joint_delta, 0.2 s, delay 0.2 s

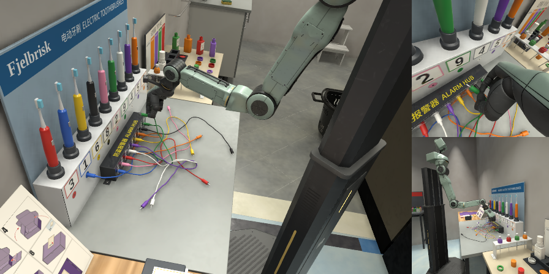R joints -24 10 89 -6 -74 54, 581 239 121, -14 36 -92, 89 -36 -27, 0, tips 22 48 128, 25 66 130, 8 54 76, -13 51 68. Torso joints 824. Base. Camera -314 815 844, 55 -58 -60, -66 -75 11

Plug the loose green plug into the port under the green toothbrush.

R452551402397473800500t502509495i502492495m500500501r500499500 B500500500
